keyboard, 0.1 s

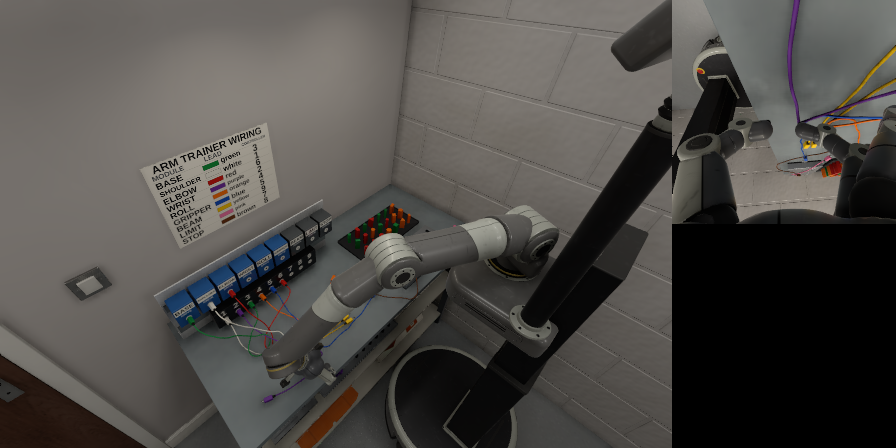R -63 1049 479, 34 86 37, -61 -9 79, 27, tips 0 -26 158, 30 125 157, 0 24 160, -30 121 160. Base. Camera 1084, -1 67 74, 100 2 0

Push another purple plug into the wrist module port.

> r2 x1 ring 0 1 -1
